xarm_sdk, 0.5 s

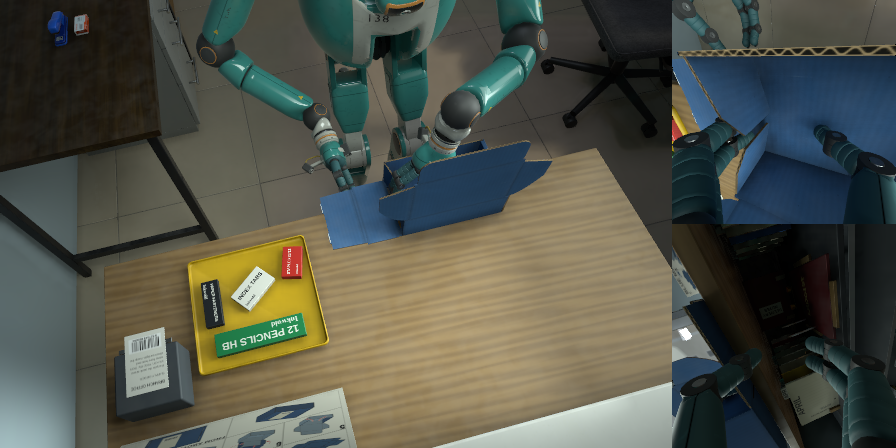R 393 -181 713, 97 13 -21, -24 22 -95, 48, tips 0 -33 145, 12 31 146, -12 32 146. L 486 -51 814, 14 -35 -93, 5 94 -34, 66, tips 0 42 145, 12 -41 147, -12 -41 147. Base. Camera 1038 -294 1774, -48 5 -88, 22 97 -6
right.set_servo_cartesian([392.9, -181.0, 712.6, -102.8, 14.3, -85.4])
right.set_gripper_position(323)
right.move_thumb(0.0, -33.4, 145.3)
right.move_index(11.5, 31.5, 146.3)
right.move_middle(-11.5, 31.9, 146.2)
left.set_servo_cartesian([486.1, -51.2, 813.9, -159.7, 8.4, 180.0])
left.set_gripper_position(445)
left.move_thumb(0.0, 41.9, 145.1)
left.move_index(11.5, -41.3, 146.6)
left.move_middle(-11.5, -41.1, 146.7)
base.move(0.0, 0.0, 0.0)

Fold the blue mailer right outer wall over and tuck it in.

right.set_servo_cartesian([412.7, -188.4, 756.4, -113.7, 14.1, -82.7])
right.set_gripper_position(324)
right.move_thumb(0.0, -33.7, 145.6)
right.move_index(11.5, 31.8, 146.4)
right.move_middle(-11.5, 31.4, 146.2)
left.set_servo_cartesian([486.1, -50.8, 804.8, -158.9, 8.1, 180.0])
left.set_gripper_position(490)
left.move_thumb(0.0, 49.3, 145.7)
left.move_index(11.5, -40.6, 146.6)
left.move_middle(-11.5, -41.4, 146.7)
base.move(0.0, 0.1, 0.0)
